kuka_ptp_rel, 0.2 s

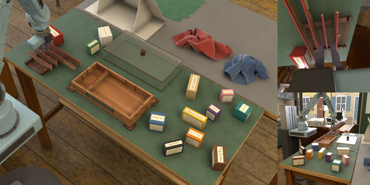R joints -16 34 5 121 -15 29 107, 464 149 89, 0 0 -100, -100 -5 0, 16. Torso joints 582. Base. Camera -273 -897 1219, 53 37 -76, 60 -80 3

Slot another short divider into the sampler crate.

PTP_REL {A1 -2.06, A2 1.64, A3 -1.12, A4 -0.46, A5 1.23, A6 -1.39, A7 3.22}
